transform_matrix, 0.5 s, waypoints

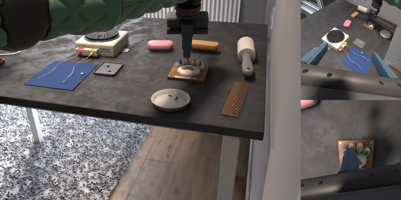R 1017 217 53, 8 14 -99, 88 -48 0, 0. L 605 438 270, 81 -16 -56, -25 -97 -8, 110. Camera 569 -603 444, 32 80 -51, 92 -39 -4
right matrix: 0.473 0.878 0.076 1.017 0.867 -0.479 0.139 0.217 0.159 0.000 -0.987 0.053; gripper: 0.000
left matrix: 0.527 -0.246 0.813 0.605 -0.201 -0.966 -0.162 0.438 0.826 -0.078 -0.559 0.270; gripper: 0.110

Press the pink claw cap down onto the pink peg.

right matrix: 0.473 0.878 0.077 1.016 0.867 -0.479 0.138 0.216 0.158 0.002 -0.988 0.047
left matrix: 0.528 -0.246 0.813 0.604 -0.200 -0.966 -0.162 0.439 0.825 -0.077 -0.559 0.270
